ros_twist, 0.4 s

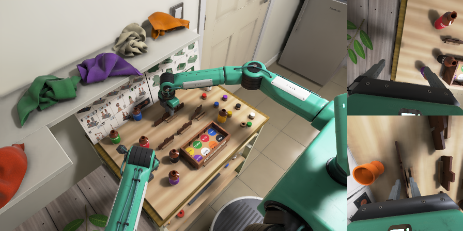R 736 4 53, -1 0 -100, -100 1 1, 26. L 502 343 151, 17 0 -98, 0 -100 0, 110. Base. Camera 163 466 953, 47 -40 -79, -68 -74 -3

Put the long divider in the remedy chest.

right_twist: {linear: {x: 0.001, y: 0.000, z: -0.016}, angular: {x: 0.00, y: 0.00, z: 0.01}}
right_gripper: {position: 0.026}
left_twist: {linear: {x: 0.000, y: 0.000, z: 0.000}, angular: {x: 0.00, y: 0.00, z: 0.00}}
left_gripper: {position: 0.110}
cmd_vel: {linear: {x: 0.000, y: 0.000}, angular: {z: 0.000}}
